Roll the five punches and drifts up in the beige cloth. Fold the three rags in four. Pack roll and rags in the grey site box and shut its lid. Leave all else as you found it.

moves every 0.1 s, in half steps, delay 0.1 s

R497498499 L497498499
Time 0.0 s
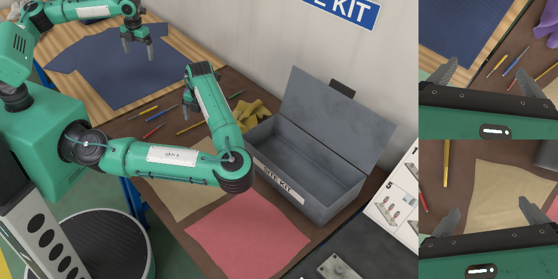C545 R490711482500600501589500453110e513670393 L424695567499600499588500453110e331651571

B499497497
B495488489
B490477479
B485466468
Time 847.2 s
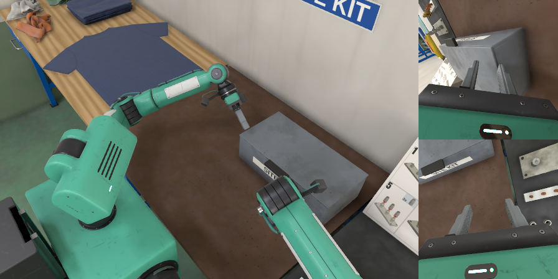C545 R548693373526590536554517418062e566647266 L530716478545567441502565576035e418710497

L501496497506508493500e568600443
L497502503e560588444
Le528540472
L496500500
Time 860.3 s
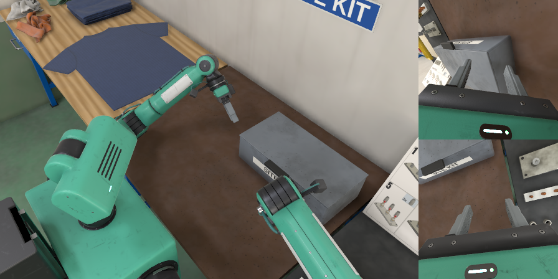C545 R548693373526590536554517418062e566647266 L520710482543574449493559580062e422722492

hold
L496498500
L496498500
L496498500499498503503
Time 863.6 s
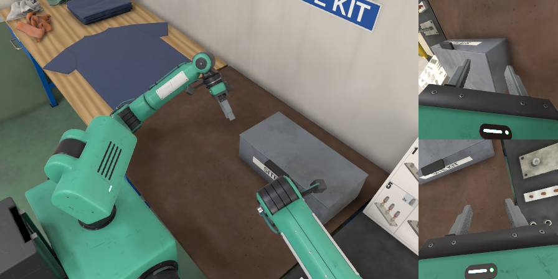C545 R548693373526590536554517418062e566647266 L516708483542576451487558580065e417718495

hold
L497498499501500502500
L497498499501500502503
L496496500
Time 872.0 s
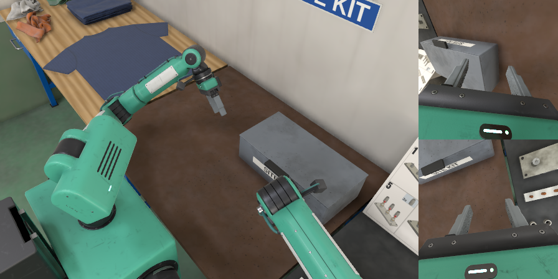C545 R548693373526590536554517418062e566647266 L507704485540582459472554580071e409711498

L497498497500498500500
hold
L496498500
L496498500
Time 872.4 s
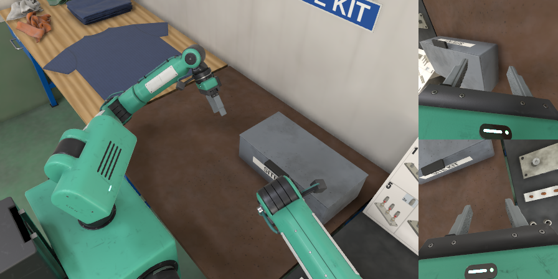C545 R548693373526590536554517418062e566647266 L507704485540582459471553579074e408711498

L496496500
L496496500501498502500
hold
L497498499
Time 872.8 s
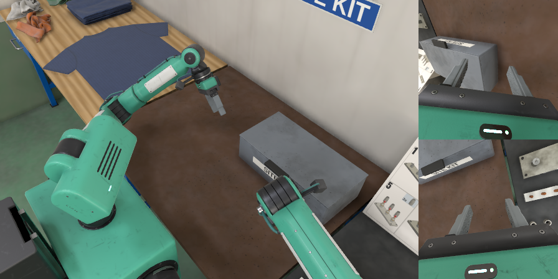C545 R548693373526590536554517418062e566647266 L506704486540582460470553579074e408711498

hold
L497498499
L496498500
hold
L497496499501498502500
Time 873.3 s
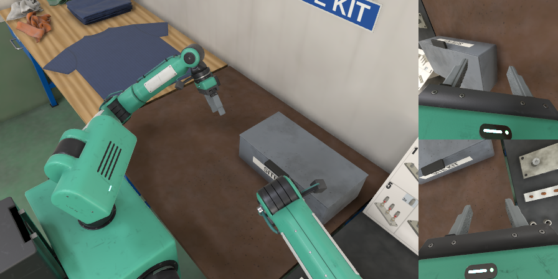C545 R548693373526590536554517418062e566647266 L506704486540583460470553579074e408710499

L497496499
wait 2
L497498499
hold
L495498498
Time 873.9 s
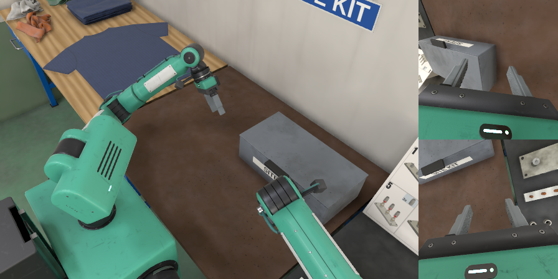C545 R548693373526590536554517418062e566647266 L505703486539583461468552579074e408710499

hold
L497498499500498500500
L497496499
hold
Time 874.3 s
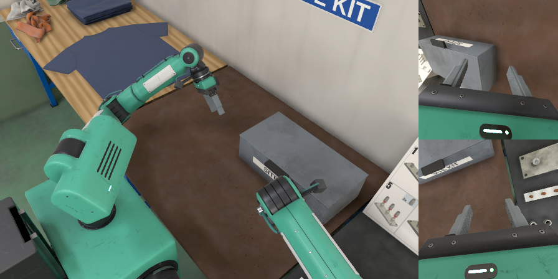C545 R548693373526590536554517418062e566647266 L505703486539583461468552579074e407710499

L496498500
L496498500503498501500
hold
hold
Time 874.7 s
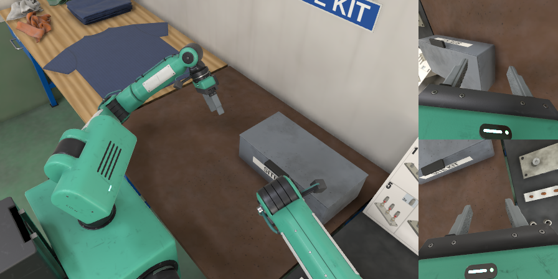C545 R548693373526590536554517418062e566647266 L504703486539584462467552579074e407710499

L497498499
hold
L495496498
hold
L497498499501498502500
L497498499
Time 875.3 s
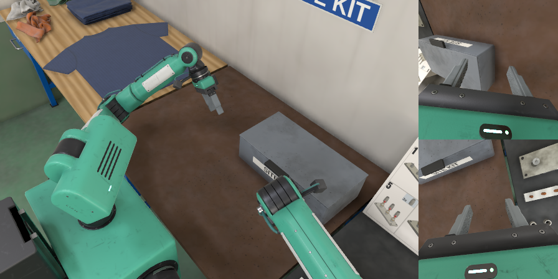C545 R548693373526590536554517418062e566647266 L504703486539584462467551579074e406710499

hold
L496498500
hold
L497496499
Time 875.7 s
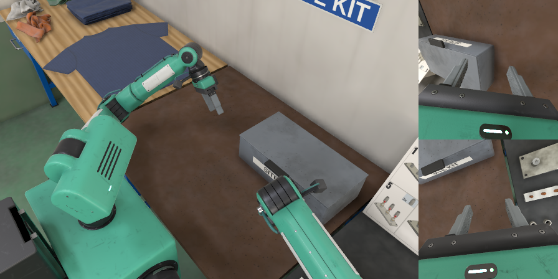C545 R548693373526590536554517418062e566647266 L503703486539584463466551579074e406709499

L497496499500498500500
hold
L496498500
hold
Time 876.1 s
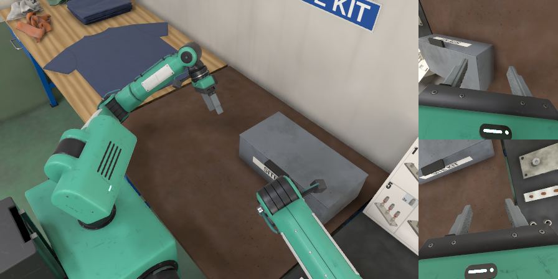C545 R548693373526590536554517418062e566647266 L503702486539584463465551579074e406709499

hold
L497498499501500502500
L495498498501498502503
hold
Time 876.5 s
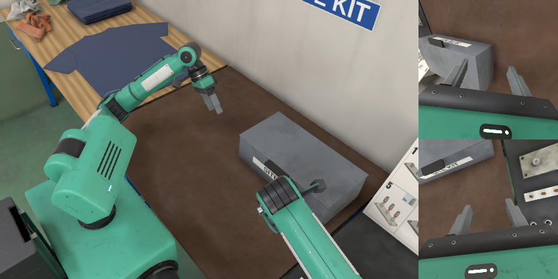C545 R548693373526590536554517418062e566647266 L503702486539584463465551579074e406709499

L497496499
hold
L497498499
L496498500
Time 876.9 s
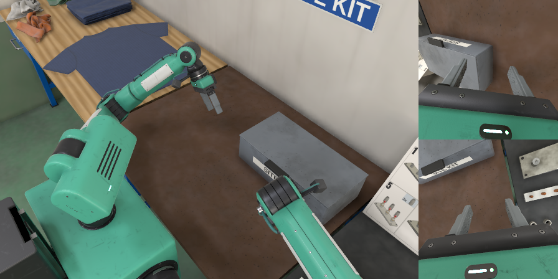C545 R548693373526590536554517418062e566647266 L502702486539585463464550578077e405709499

hold
L497498499501498502500
L497498499
L497496499
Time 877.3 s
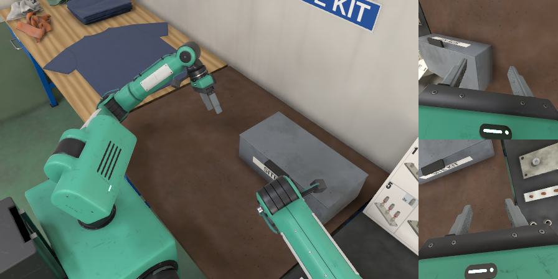C545 R548693373526590536554517418062e566647266 L502702486539585464463550578077e405709499

hold
L496498500
hold
L497498497500498500500
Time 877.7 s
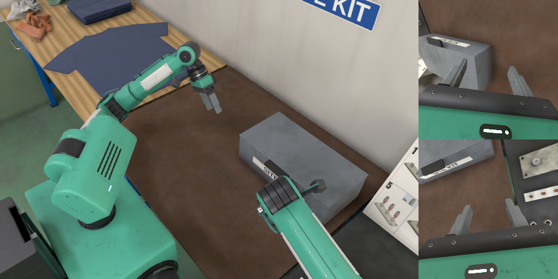C545 R548693373526590536554517418062e566647266 L502702486538585464463550578077e405709499

L497496497
hold
L497498499
L497498499
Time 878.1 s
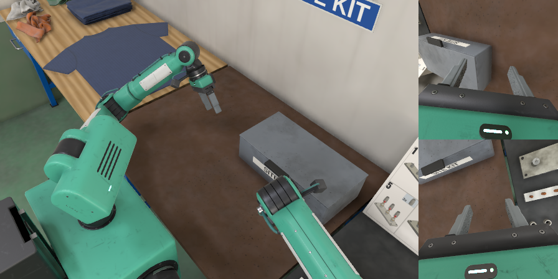C545 R548693373526590536554517418062e566647266 L501702486539585464462550578077e405708499

hold
L497498499501498502500
L496498500
hold
L497496499
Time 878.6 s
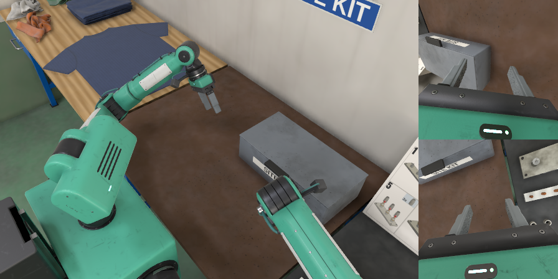C545 R548693373526590536554517418062e566647266 L501701487538586465461549578077e404708499

hold
L497498499
L497498499
hold
L497496497
L497498497501498502500
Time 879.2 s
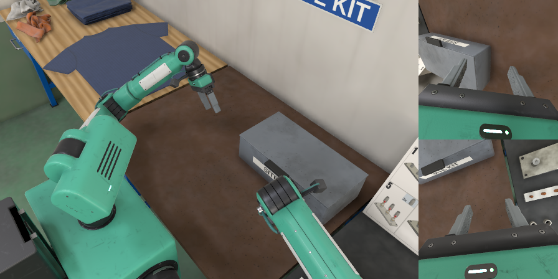C545 R548693373526590536554517418062e566647266 L501701487538585465461549578077e404708499

L496498500
hold
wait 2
L497496499
hold
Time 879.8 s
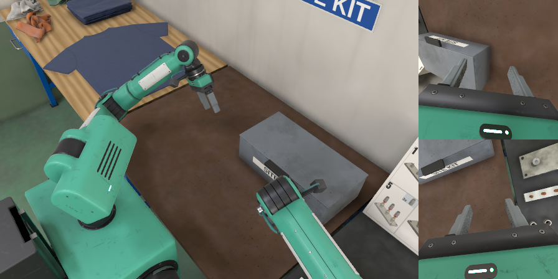C545 R548693373526590536554517418062e566647266 L500701487538586465460549577077e404708499

L497498497500498500500e494492502
L497498497e489486504
Le489484504
L496498500
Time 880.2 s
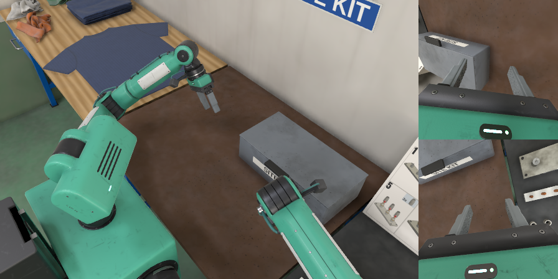C545 R548693373526590536554517418062e566647266 L500701487538586466459549577077e402706500

hold
L497498499
hold
L497498499503498501500
hold
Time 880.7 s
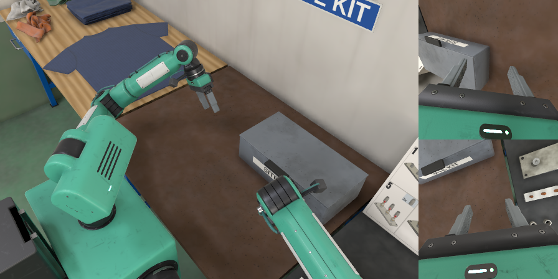C545 R548693373526590536554517418062e566647266 L499701487538586466459549577077e401705500

L497496499
hold
L497498499
hold
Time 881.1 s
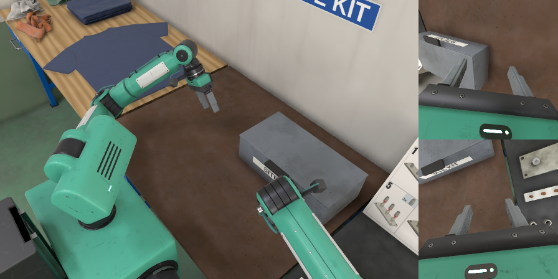C545 R548693373526590536554517418062e566647266 L499701487538587467458548577077e401704500

L497498499
hold
L496498500500498500500
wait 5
L499498498
hold
hold
hold
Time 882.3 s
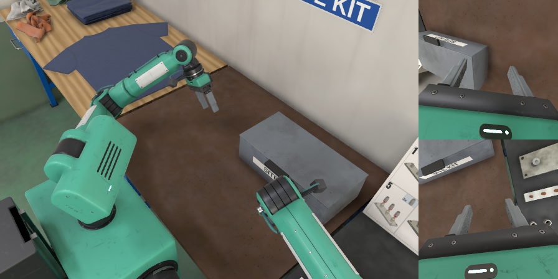C545 R548693373526590536554517418062e566647266 L499701487538587467457548577077e400704500

hold
L497496497
L497496497501500502500
hold
L497498499500498500500
hold
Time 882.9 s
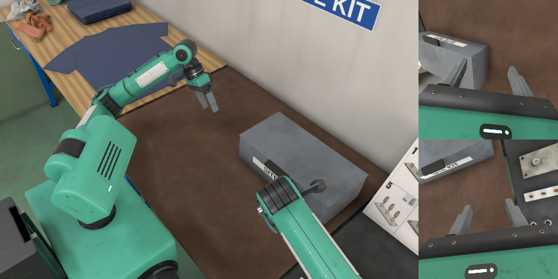C545 R548693373526590536554517418062e566647266 L498700487537587468457547577077e401704501

hold
hold
L497498499
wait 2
L497498499
hold
L497498499501498502500
hold
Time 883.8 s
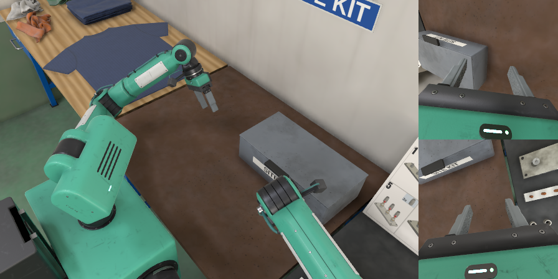C545 R548693373526590536554517418062e566647266 L498700487538587468456547576077e400704500

hold
L497498497
hold
L497498499
hold
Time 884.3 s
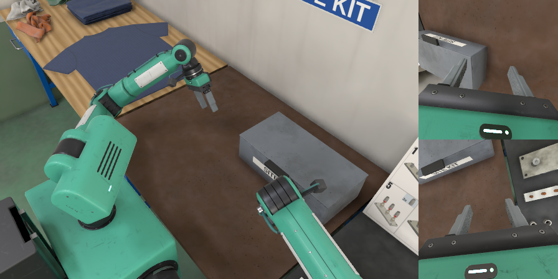C545 R548693373526590536554517418062e566647266 L498700487537587468455547576077e400704501

L497496499
hold
L497498499
hold
L497498499500498500503
hold
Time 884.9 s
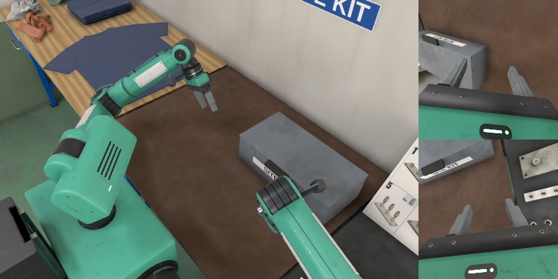C545 R548693373526590536554517418062e566647266 L497700487537587468455547576077e400704501

hold
L497498499
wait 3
L497498497
hold
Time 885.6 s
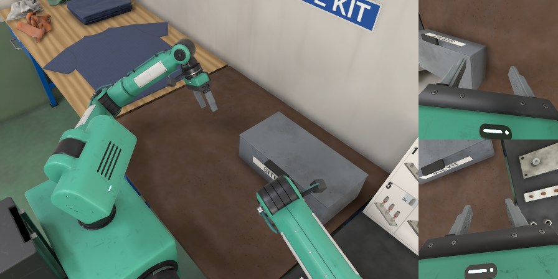C545 R548693373526590536554517418062e566647266 L497700487537587468455547576080e399704501

L497496499501500502500
hold
hold
L497500499
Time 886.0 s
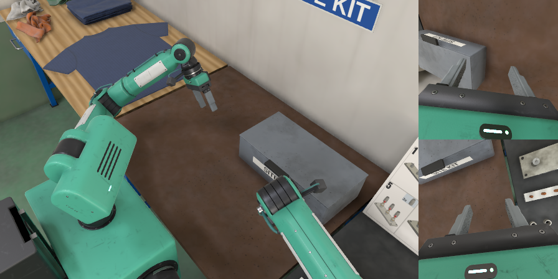C545 R548693373526590536554517418062e566647266 L497699487537588469454546576080e400703501

hold
L497498499500498500500
hold
hold
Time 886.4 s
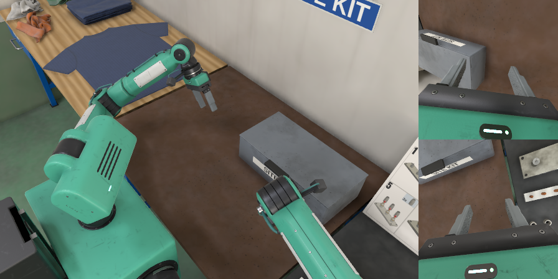C545 R548693373526590536554517418062e566647266 L496700487537588469454546576080e399703501

hold
L497498499
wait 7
L497496497
hold
L497498499
hold
hold
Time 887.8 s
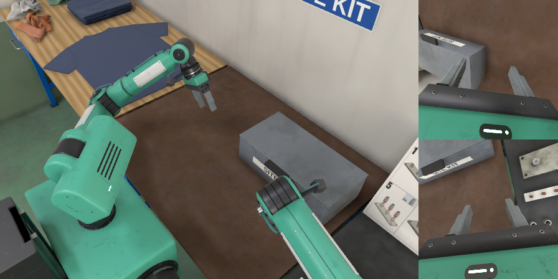C545 R548693373526590536554517418062e566647266 L496699487537588469454546576080e399703501

hold
L497498499502498499500
hold
L497498499500500500500
L499498498
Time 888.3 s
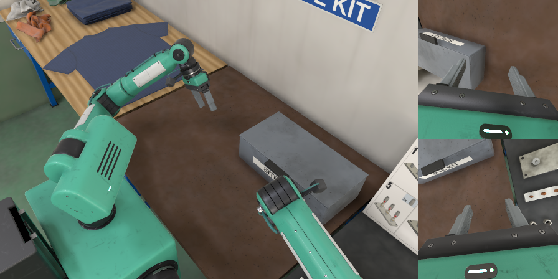C545 R548693373526590536554517418062e566647266 L496699487537588470453546575080e399703501

hold
hold
L497498499
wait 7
L497496499
L497496499501498502500
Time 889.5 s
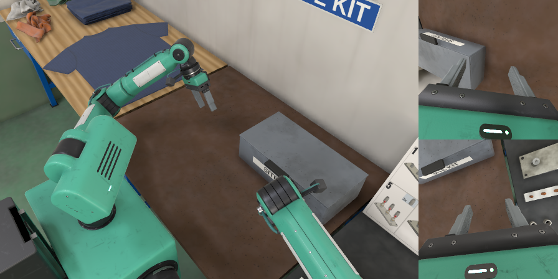C545 R548693373526590536554517418062e566647266 L496699487537588470453546575080e399703501

hold
hold
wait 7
L497498497
hold
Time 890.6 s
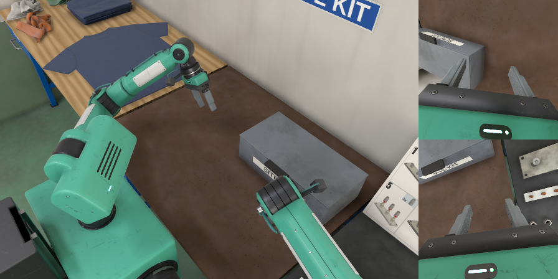C545 R548693373526590536554517418062e566647266 L496699487536588470452545575080e399703501

hold
hold
hold
hold
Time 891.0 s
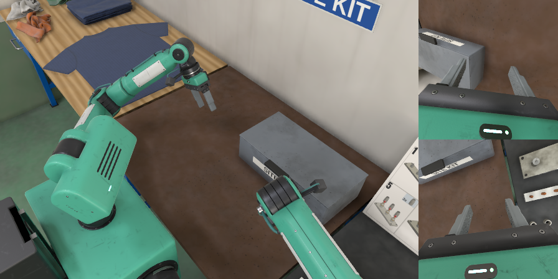C545 R548693373526590536554517418062e566647266 L496699487536588470452545575080e399703501

hold
hold
hold
hold
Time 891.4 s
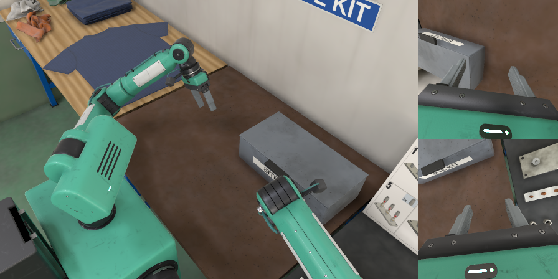C545 R548693373526590536554517418062e566647266 L496699487536588470452545575080e399703501

done
